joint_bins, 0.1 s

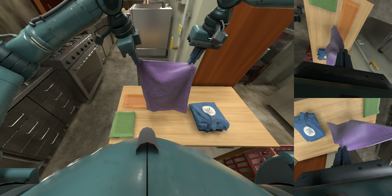R joints 128 41 -118 94 116 -76 46, 505 -193 1216, 16 13 -98, 0 99 13, 4. L joints 92 26 -69 95 85 -93 -20, 504 44 1217, 26 -25 -93, 97 7 25, 2. Torso joints 503. Base. Head 0 49. Camera 107 0 1428, 66 0 -75, 0 -100 0

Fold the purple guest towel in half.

128 128 128 128 128 128 128 13 128 128 128 128 128 128 128 2 128 128 128 128 128 128
